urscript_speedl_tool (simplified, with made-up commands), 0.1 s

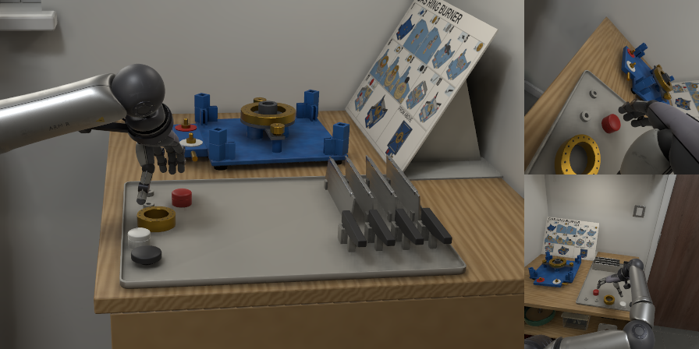R -150 485 1209, 0 100 1, 19 -1 98, 81, tips 12 -24 96, 18 103 96, 3 103 98, -11 103 94. Base. Camera 549, 1 36 93, 100 -2 0

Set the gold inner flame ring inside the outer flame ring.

speedl(in_tool([0.000, 0.000, 0.000, 0.00, 0.00, 0.00]), a=5)
rq_move(0)
set_thumb([0.000, 0.000, 0.000])
set_index([0.000, 0.000, 0.000])
set_middle([0.000, 0.000, 0.000])
set_ring([0.000, 0.000, 0.000])
set_base([0.000, 0.000, 0.00])
